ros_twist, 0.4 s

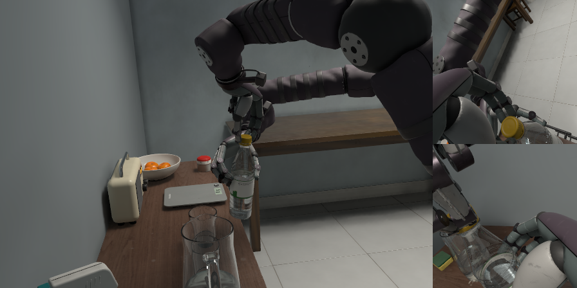R 630 4 1020, -59 53 -60, 62 78 7, 50, tips 15 9 140, 21 73 141, 4 75 140, -12 73 136, -28 72 120. L 614 6 1126, 15 -3 -99, -7 100 -4, 22, tips 8 -23 139, 25 -59 140, 6 -60 140, -9 -36 58, -23 -36 52. Camera 115 723 1358, 61 -74 -27, -78 -62 -6

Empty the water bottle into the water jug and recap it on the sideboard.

right_twist: {linear: {x: -0.002, y: -0.003, z: 0.000}, angular: {x: 0.02, y: 0.00, z: -0.17}}
right_gripper: {position: 0.035}
right_thumb: {thumb_x: 0.000, thumb_y: 0.000, thumb_z: 0.000}
right_index: {index_x: 0.000, index_y: 0.000, index_z: 0.000}
right_middle: {middle_x: 0.000, middle_y: 0.000, middle_z: 0.000}
right_ring: {ring_x: 0.000, ring_y: 0.000, ring_z: 0.000}
right_little: {little_x: 0.000, little_y: 0.000, little_z: 0.000}
left_twist: {linear: {x: 0.001, y: 0.001, z: 0.000}, angular: {x: -0.06, y: 0.01, z: 0.34}}
left_gripper: {position: 0.006}
left_thumb: {thumb_x: 0.009, thumb_y: -0.001, thumb_z: -0.001}
left_index: {index_x: 0.000, index_y: 0.000, index_z: 0.000}
left_middle: {middle_x: 0.000, middle_y: 0.000, middle_z: 0.000}
left_ring: {ring_x: 0.000, ring_y: 0.000, ring_z: 0.000}
left_little: {little_x: 0.000, little_y: 0.000, little_z: 0.000}
